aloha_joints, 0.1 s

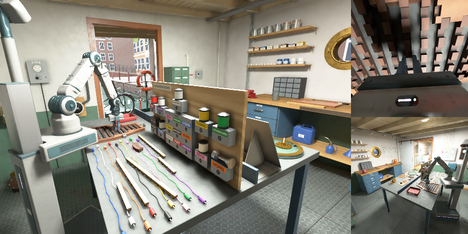R joints -13 40 -6 121 11 19 -65, 475 59 887, -1 0 -100, 89 -46 -1, 15. Torso joints 611. Base. Camera -473 -1106 1348, 82 51 -25, 53 -85 -2
[-0.222, 0.697, -0.097, 2.119, 0.195, 0.339, -1.131, 0.14, 0.611, 0.000, 0.000, 0.000]

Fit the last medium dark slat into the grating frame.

[-0.219, 0.711, -0.093, 2.116, 0.196, 0.329, -1.132, 0.00, 0.611, 0.000, 0.000, 0.000]
